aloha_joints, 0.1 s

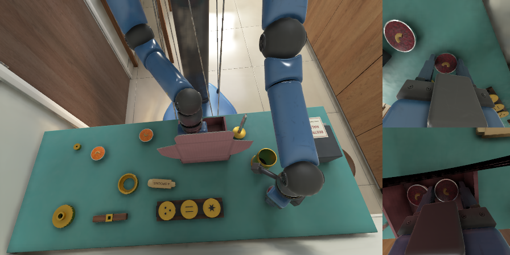R joints -30 4 91 -10 -78 29, 491 -24 21, 35 1 -94, 1 -100 0, 61. L joints -1 39 41 -4 -75 42, 659 226 20, 8 7 -99, 65 -76 0, 53. Torso joints 733. Base. Camera 697 3 658, -43 -5 -90, 5 100 -8
[-0.009, 0.676, 0.711, -0.070, -1.311, 0.734, 0.57, -0.518, 0.077, 1.588, -0.171, -1.355, 0.515, 0.65, 0.733, 0.000, 0.000, 0.000]

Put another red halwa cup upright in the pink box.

[-0.009, 0.636, 0.874, -0.069, -1.432, 0.725, 0.55, -0.518, 0.078, 1.683, -0.169, -1.449, 0.499, 0.65, 0.733, 0.000, 0.000, 0.000]
